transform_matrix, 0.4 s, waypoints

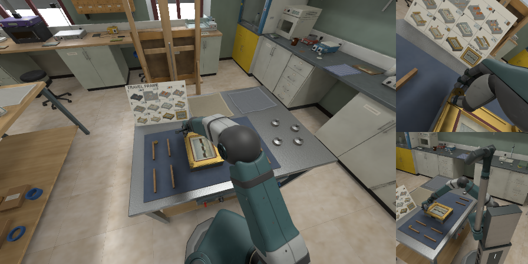R 391 605 92, -12 11 -99, 68 73 0, 16, tips 16 29 124, 24 59 125, 6 62 124. Base. Head 36 51. Camera 2 218 776, 51 37 -78, 59 -81 0
matrix: -0.723 0.680 -0.119 0.391 0.671 0.733 0.113 0.605 0.164 0.002 -0.986 0.092; gripper: 0.016; thumb: 0.016 0.029 0.124; index: 0.024 0.059 0.125; middle: 0.006 0.062 0.124
base: 0.000 0.000 0.000
head: 0.627 0.891

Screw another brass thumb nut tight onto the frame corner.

matrix: -0.721 0.683 -0.122 0.391 0.673 0.731 0.115 0.604 0.167 0.001 -0.986 0.093; gripper: 0.029; thumb: 0.016 0.022 0.124; index: 0.024 0.069 0.125; middle: 0.006 0.070 0.125
head: 0.629 0.891
